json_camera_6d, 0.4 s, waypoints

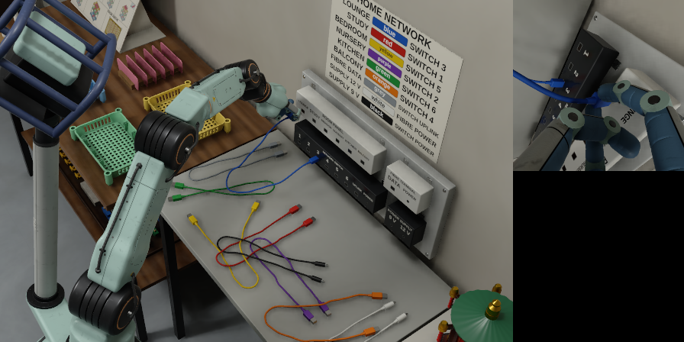R 92 -152 1923, 52 32 79, 65 -75 -12, 20, tips 0 28 102, 12 1 143, -13 1 144. Base. Camera 1465, 1 -72 -70
{"arm": {"position": [0.092, -0.152, 1.923], "rotation": [-0.552, -0.585, 0.595, 0.655, -0.745, -0.125], "gripper": 0.020, "thumb": [0.000, 0.028, 0.102], "index": [0.012, 0.001, 0.143], "middle": [-0.013, 0.001, 0.144]}, "base": [0.000, 0.000, 0.000]}

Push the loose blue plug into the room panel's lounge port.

{"arm": {"position": [0.099, -0.156, 1.928], "rotation": [-0.552, -0.581, 0.597, 0.649, -0.750, -0.130], "gripper": 0.018, "thumb": [0.000, 0.029, 0.102], "index": [-0.010, -0.002, 0.130], "middle": [0.010, -0.004, 0.130]}, "base": [0.000, 0.000, 0.000]}
